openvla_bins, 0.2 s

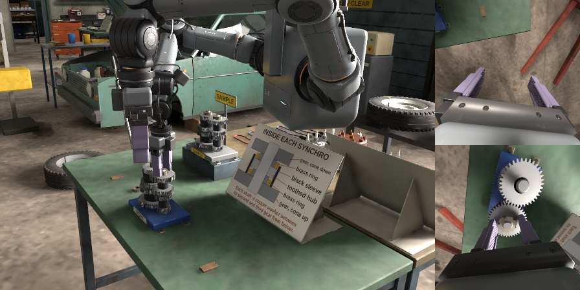R -182 81 1389, -1 94 34, 46 -30 83, 47. L -153 3 825, -1 94 34, 22 33 -92, 94. Base. Camera 732, 1 -94 -34

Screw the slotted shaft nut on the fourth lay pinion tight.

128 128 128 129 51 100 127 128 128 128 128 128 128 255 128 128 128
